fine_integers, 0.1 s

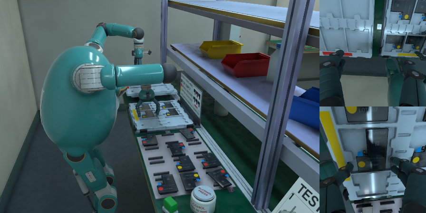R 326 61 34, 8 -6 -100, 100 0 8, 88, tips 0 -54 146, 12 51 147, -12 51 146. L 315 318 210, 0 1 -100, 0 -100 -1, 126, tips 0 75 145, 12 -74 147, -12 -74 147. Base. Camera 48 -1344 709, 22 89 -40, 97 -23 1
32602,6085,3372,21533,21556,208,8817,0,-5445,14574,1152,5066,14657,-1151,5099,14648,31523,31784,21050,-31295,67,17,12610,0,7548,14507,1152,-7373,14664,-1152,-7373,14659,0,0,0

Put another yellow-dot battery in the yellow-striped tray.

32709,4922,5568,21896,21922,63,9135,0,-5653,14530,1152,5104,14654,-1151,5139,14645,31498,31768,21091,-31292,66,4,12610,0,7543,14560,1151,-7343,14656,-1152,-7296,14658,-1,16,0
